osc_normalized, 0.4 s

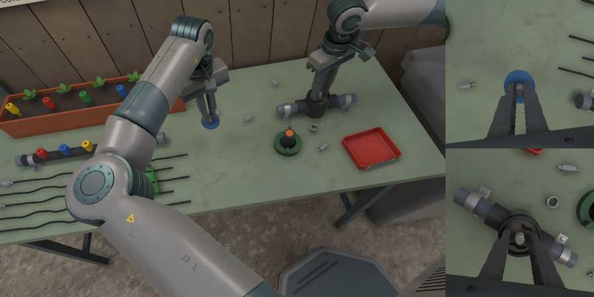R 611 -202 89, 0 0 -100, 0 100 0, 31. L 693 146 134, 0 0 -100, 0 100 0, 13. Base. Camera 250 300 706, 49 -20 -85, -50 -86 -9

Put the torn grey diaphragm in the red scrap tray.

[0.000, -0.002, 0.003, 0.000, 0.000, 0.000, 0.83, -0.006, -0.006, 0.000, 0.000, 0.000, 0.000, 0.83, 0.000, 0.000, 0.000]
